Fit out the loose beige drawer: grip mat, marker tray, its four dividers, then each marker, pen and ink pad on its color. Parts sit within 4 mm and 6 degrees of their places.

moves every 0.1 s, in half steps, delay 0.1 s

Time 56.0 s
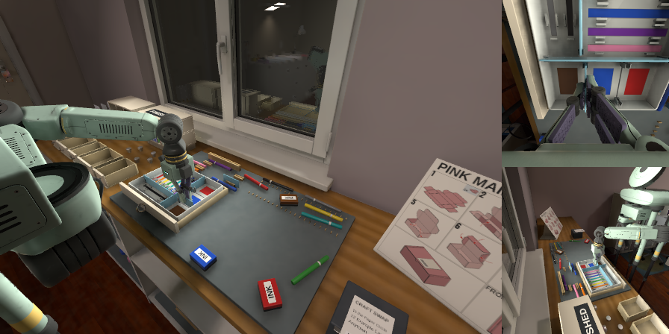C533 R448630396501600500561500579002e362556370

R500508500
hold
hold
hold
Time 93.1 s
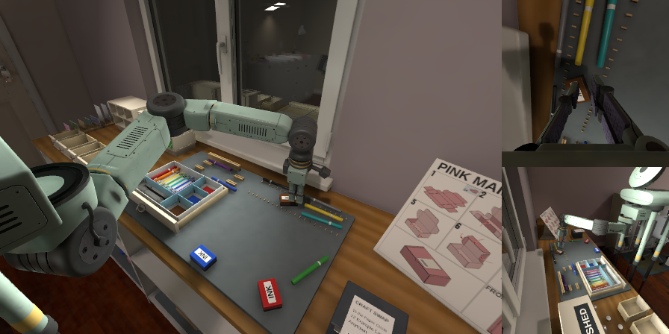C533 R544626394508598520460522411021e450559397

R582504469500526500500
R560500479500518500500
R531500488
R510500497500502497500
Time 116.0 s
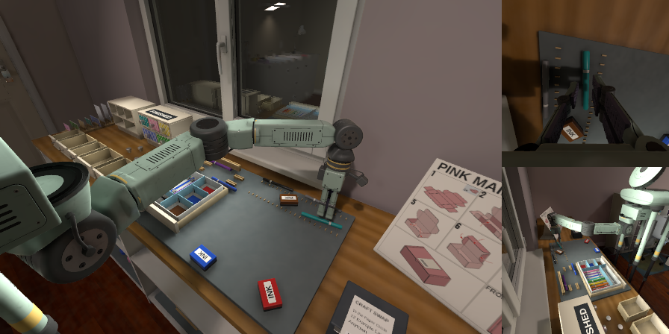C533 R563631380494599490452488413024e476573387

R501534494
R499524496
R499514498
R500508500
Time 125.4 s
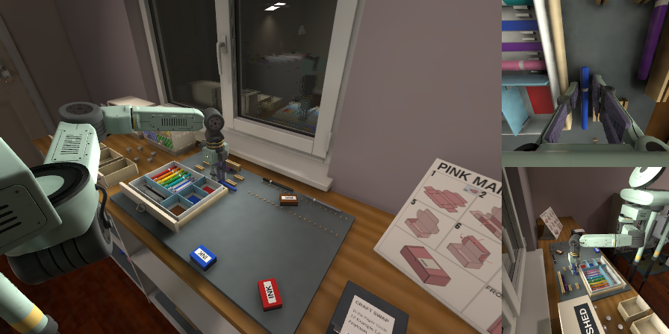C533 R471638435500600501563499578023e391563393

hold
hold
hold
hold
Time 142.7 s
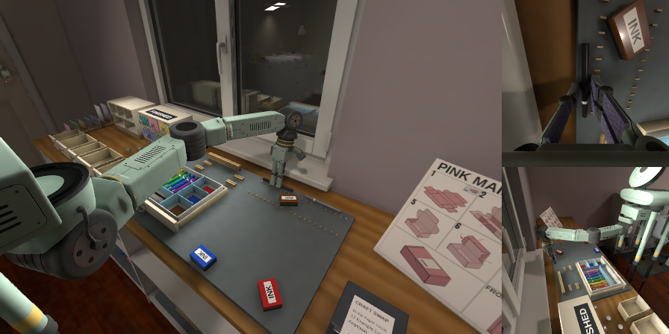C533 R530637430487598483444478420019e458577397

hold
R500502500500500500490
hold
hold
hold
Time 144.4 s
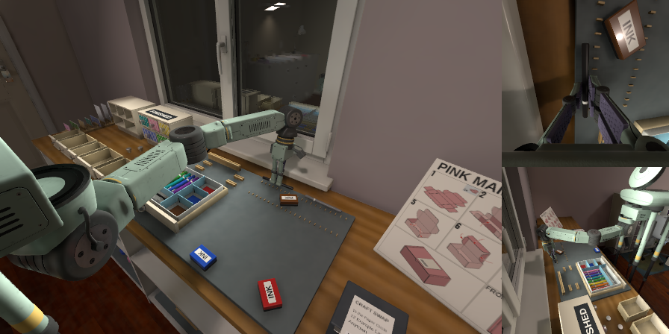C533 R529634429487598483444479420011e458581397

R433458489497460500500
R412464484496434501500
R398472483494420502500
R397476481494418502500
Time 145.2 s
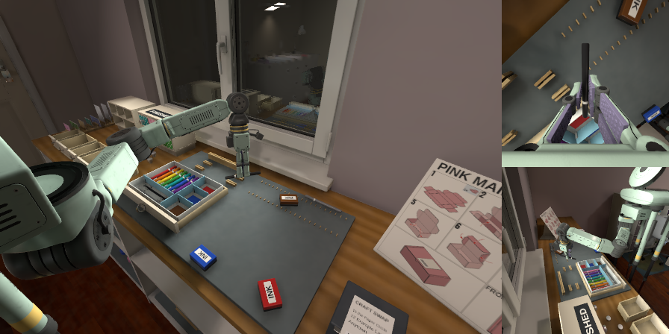C533 R492622423508597477531476408011e412584401

R394492481494418499500e372524452
R395494482494418499500e380526443
R397494484495418496500
R397496484498418497500
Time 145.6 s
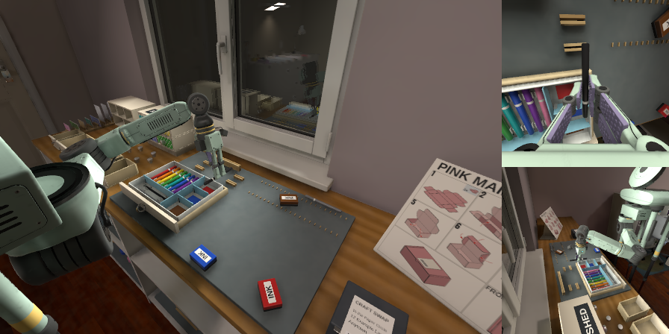C533 R468620419523596485581472448011e378590388

R394498484498418497500
R393500482498418497500
R393502482498416497500
R397504484498418497500e427522399
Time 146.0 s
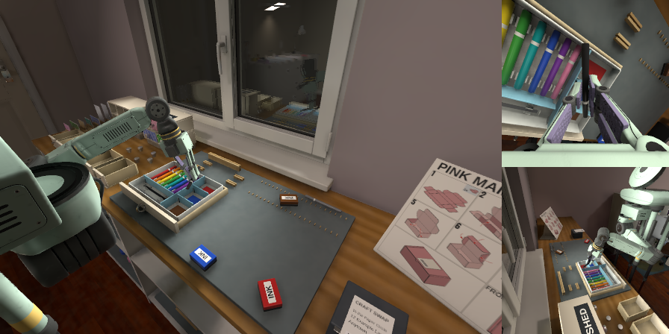C533 R448620415530595499595470495011e361593373

R394506484498418497500
R395508485499420498500
R395512485502420499500
R405516485502426499500
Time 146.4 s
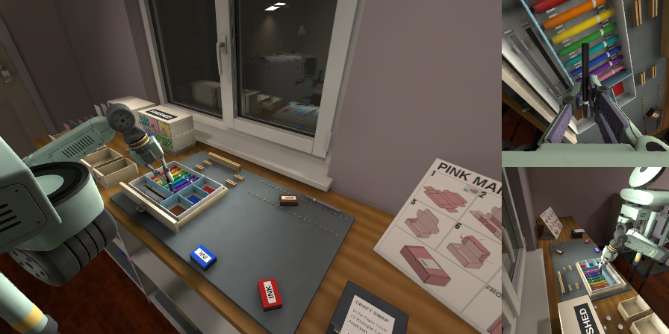C533 R426621412528595517581468550011e347597350

R427516488500446500500
R451512492500466500500e485492451
R476508498500484500500e490486475
R492502499e497490492
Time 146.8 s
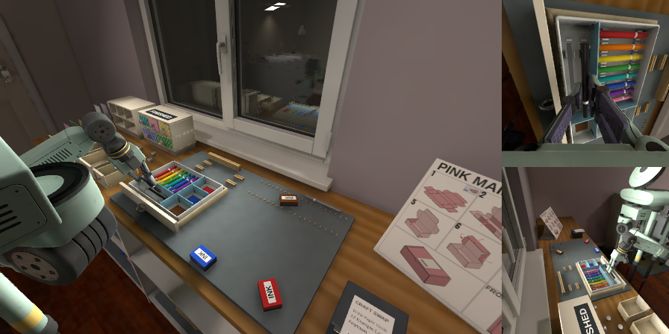C533 R412624410521594526558466574011e341599334

hold
hold
R506514505
R510530510
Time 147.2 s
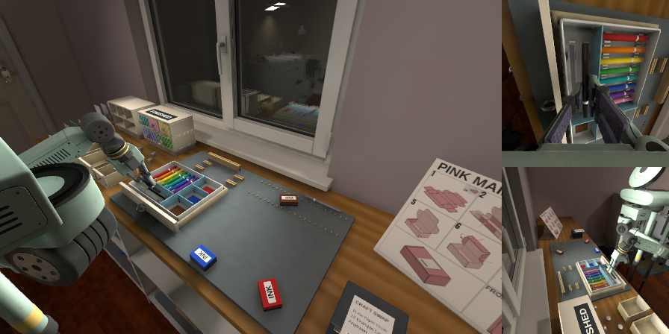C533 R412625410521594526558466575011e341598333

R511536511
R507532509
R505528506
R504520505
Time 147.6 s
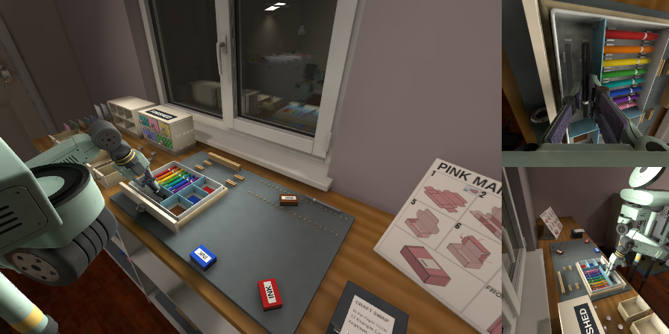C533 R414631412521594526558466574011e341601334

R504512505
R502506503
hold
R500502500500500500510
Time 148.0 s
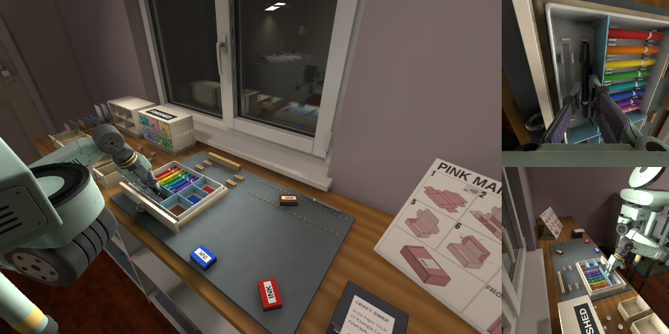C533 R414634413521594526558466574011e342603334

R500500500500500500503
R500500500
hold
hold
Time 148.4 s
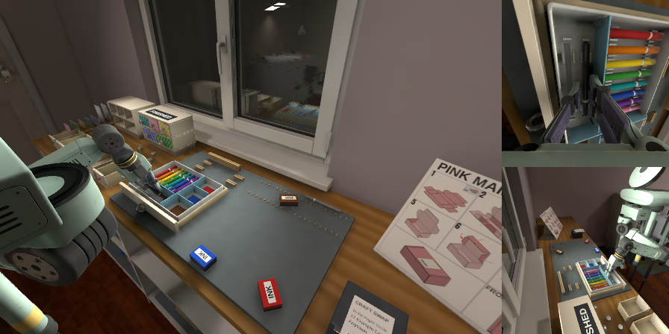C533 R414634413521594527558466574014e342603334

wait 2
R494474492
R493450485
R511446484
R540458487500500500503
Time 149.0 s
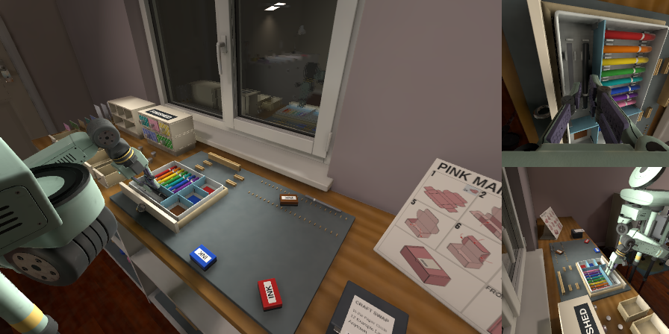C533 R414627411521594527557466574014e341600333

R575472490497500502500
R600480489494500505500
R611490490492502506500
R615494492492502506500
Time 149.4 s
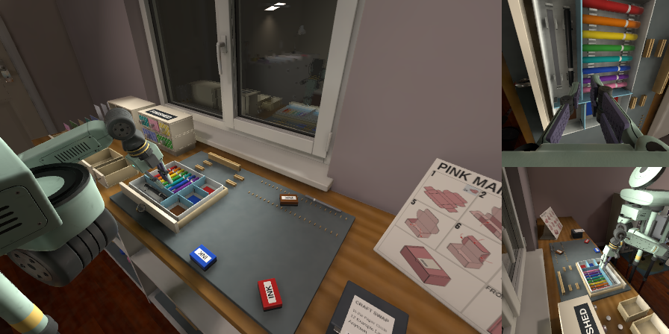C533 R430621408519595524558470575017e344593346

R614498493492500506500e573464618
R614498493492500506500e581468612
R615502495491500505500e591470604
R615504495491500505500e600474597
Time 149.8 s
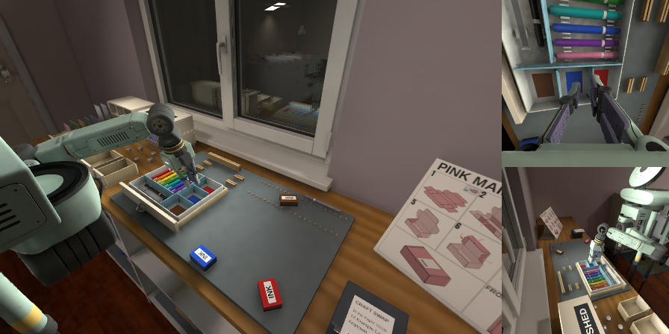C533 R457621407513598517560479577017e364582377

R613502496492500506500e608480588
R613502496494502505500
R613504496494502505500
R615506495494500505500
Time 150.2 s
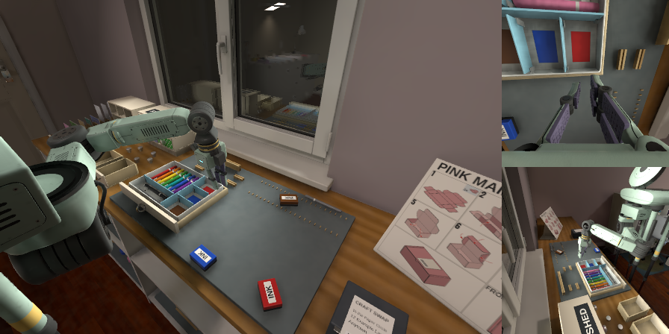C533 R478622406509599512561485577017e381579390

R615506495492500506500
R610506496491500505500
R613506496492500503500
R612508497494502505500
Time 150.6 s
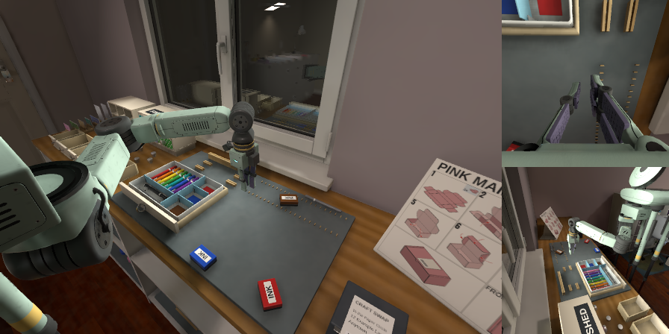C533 R502623405504600505562493578017e407575400

R614508498494502505500
R614508498494500505500
R612506497494500505500
R612506497494500505500
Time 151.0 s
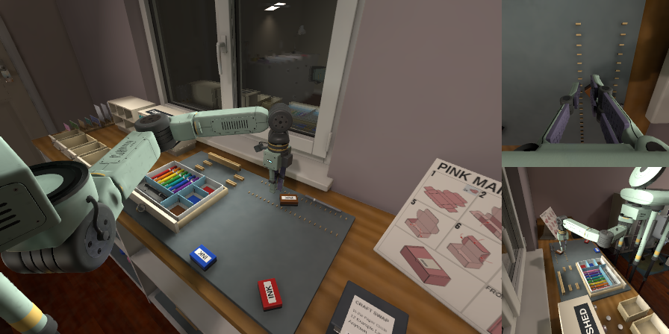C533 R530624404499600499562502578017e441574401

R612508497492500503500
R614508498492502503500
R611506500494502505500
R610506498494500505500
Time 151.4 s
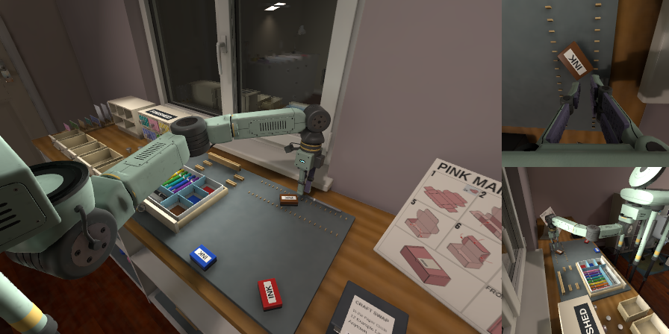C533 R550626403495600494563508578017e461574396

R593506499495500504500
R566504500
R535500503
R511500504502500499500
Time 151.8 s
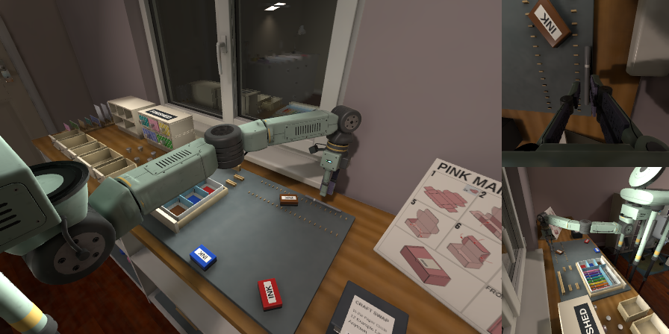C533 R568626402492599490562513577017e486573380

hold
hold
hold
hold
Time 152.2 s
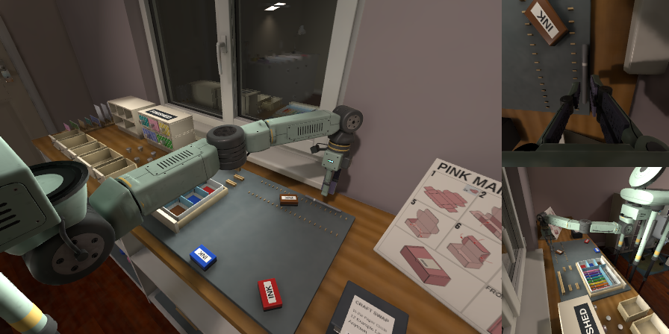C533 R568626402492599491562512577017e488573378

R496524498
R495546496
R495554496
R495544496
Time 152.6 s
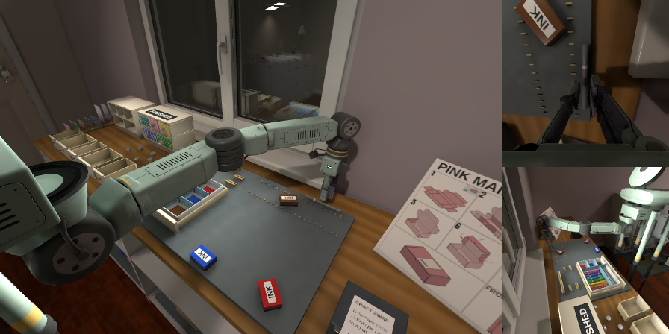C533 R567633402492599491562512577017e486576380

R498530497
R499514498
R500504500
R500504500500502500492
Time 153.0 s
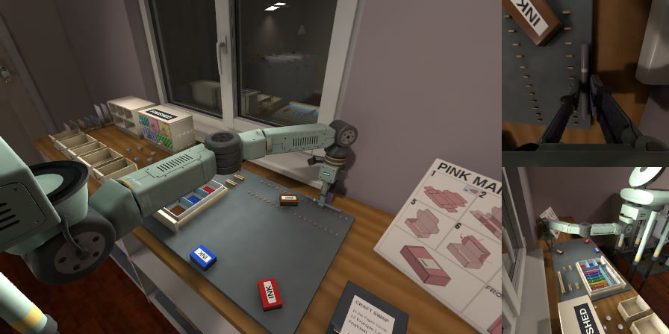C533 R567637401492599491562512577017e485579381

hold
R500504500500500500500
hold
hold
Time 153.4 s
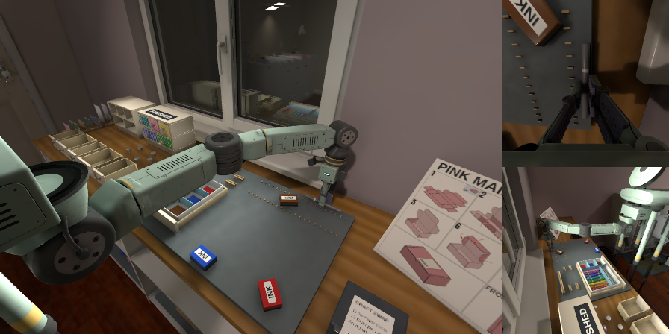C533 R567638401492599491563512577011e485579381

hold
R498500501500500500497
hold
hold
hold
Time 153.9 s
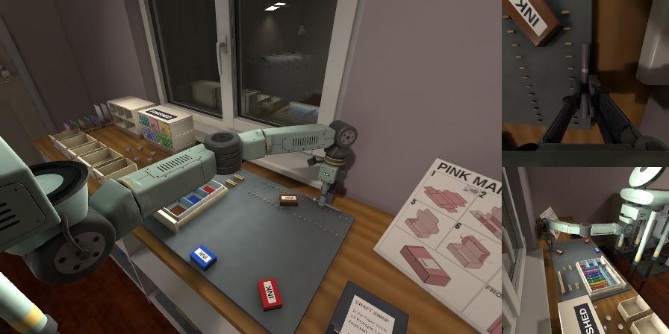C533 R567638402492599491563512577010e485579381

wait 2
R500488500
R497476500
R481464502500502500500
R460458503502508499500e453488537
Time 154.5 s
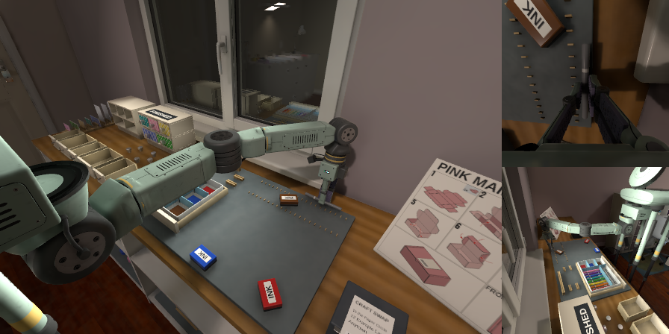C533 R566635401492599491563512577010e485578382

R431458508504530495500
R406464509507552492500
R393470512507566489500
R392478510506570488500
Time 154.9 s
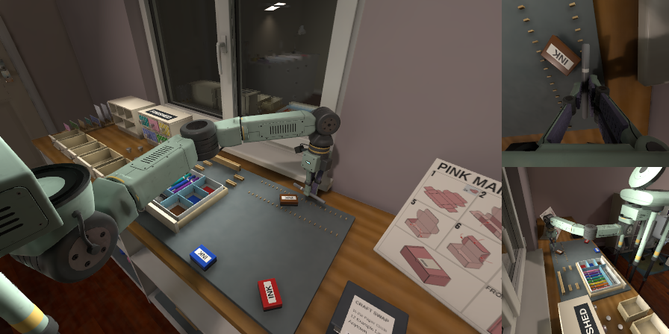C533 R548626403496600498584505554010e461574395

R389484513505570486500
R390484512503570488500
R389488510500570487500
R388488508497572487500e369528507
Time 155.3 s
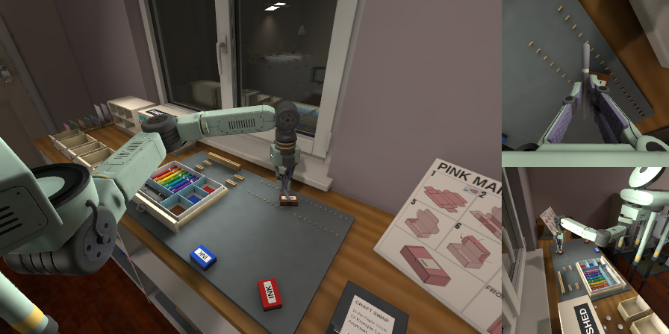C533 R525622406506600501600494506010e432575402

R389492510497570487500
R387492511497570487500
R389492510493568488500
R388494508491570489500
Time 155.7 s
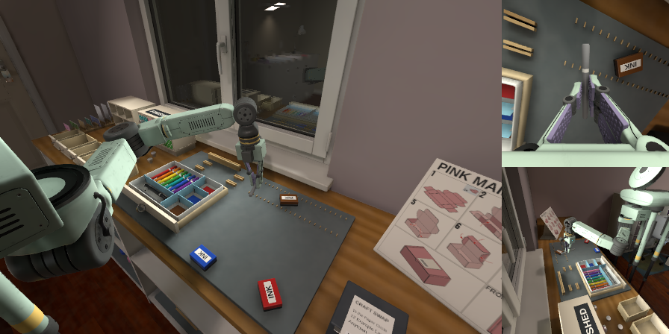C533 R505621408514599495592485464010e411580401

R386498510490572490500
R386498510490572490500e413508466
R386498510488572491500e416480464
R388498508487570493500e427456465
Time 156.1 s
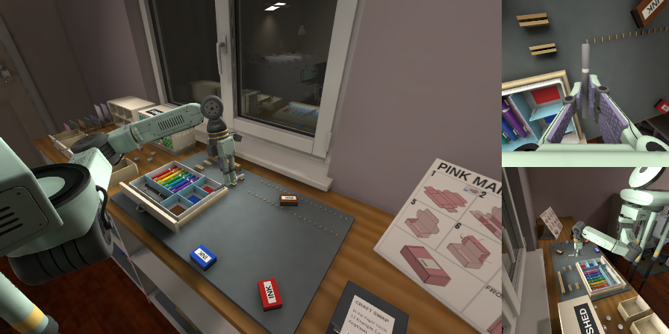C533 R481620409516597481561475425010e391586395

R386500510485570494500
R387500511485570497500
R385504511484570499500e464408470
R386504510484568499500e470370468
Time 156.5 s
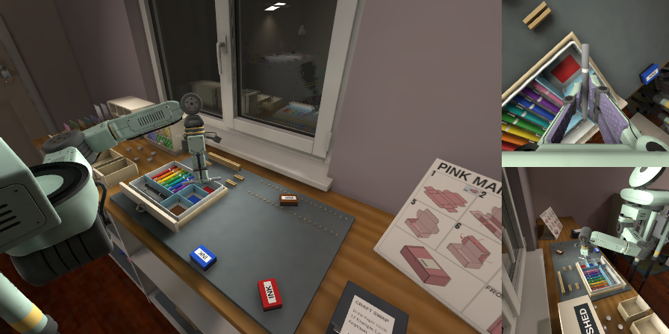C533 R457620411507593465516464408010e378582388

R383500512486568501500e482398471
R385508511484570502500e496426478
R390512512486568505500e501436482
R395512511488566507500e502446483
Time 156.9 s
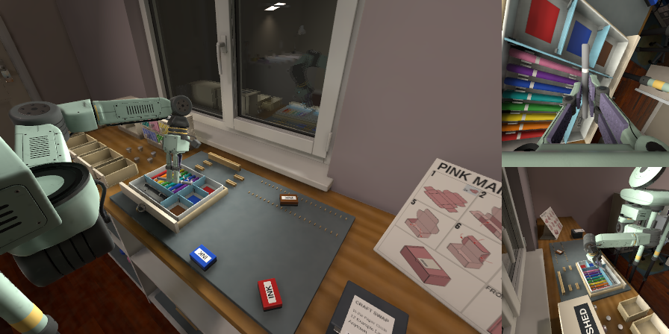C533 R433621413486589457473455415010e373560382

R413512509492554506500e497470487
R438512508494536505500e493490491
R468508504497518502500
R490502503
